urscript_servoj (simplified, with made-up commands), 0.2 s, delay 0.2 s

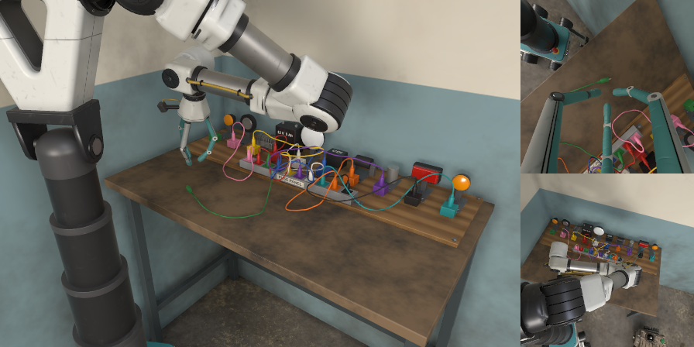R joints 20 53 -61 140 34 -85 83, 365 -137 117, 19 16 -97, 97 -19 15, 26, tips 0 -19 199, 17 9 199, -17 10 199. Torso joints 517. Base. Camera -655 -488 608, 88 13 -46, 14 -99 -1
servoj([0.3461, 0.9234, -1.0573, 2.4382, 0.5995, -1.4796, 1.4441])
rq_move(217)
set_thumb([0.000, -0.019, 0.199])
set_index([0.017, 0.009, 0.199])
set_middle([-0.017, 0.010, 0.199])
set_torso([0.517])
set_base([0.000, 0.000, 0.0000])

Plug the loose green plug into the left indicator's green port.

servoj([0.1579, 0.8916, -1.0541, 2.3845, 0.3622, -1.3832, 1.7020])
set_middle([-0.016, 0.010, 0.199])
